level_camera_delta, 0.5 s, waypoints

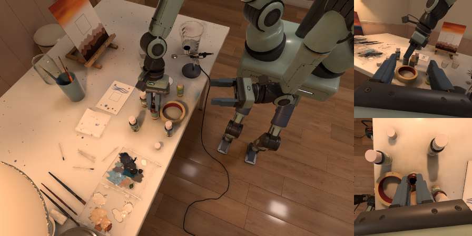R -83 641 429, -6 94 -33, -98 0 18, 17. L 125 565 435, -100 0 4, 4 0 100, 67. Camera 713, 0 86 51, 100 0 0

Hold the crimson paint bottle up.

R501440500500500500495 L483503500500500500490
